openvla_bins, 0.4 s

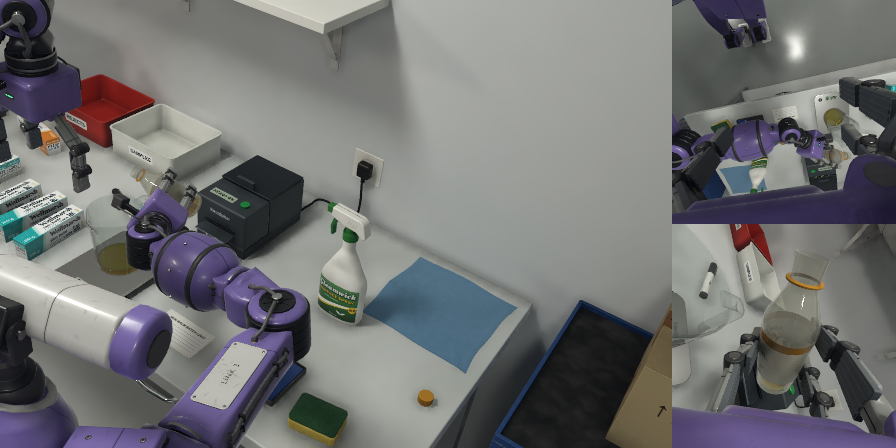R -350 -66 1482, -4 -43 90, 70 -66 -29, 53. L -419 -78 1025, -11 80 60, -81 -41 41, 128. Camera 1071, 11 -79 -60

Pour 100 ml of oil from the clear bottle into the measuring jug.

129 128 127 128 127 129 86 128 128 128 128 128 128 255
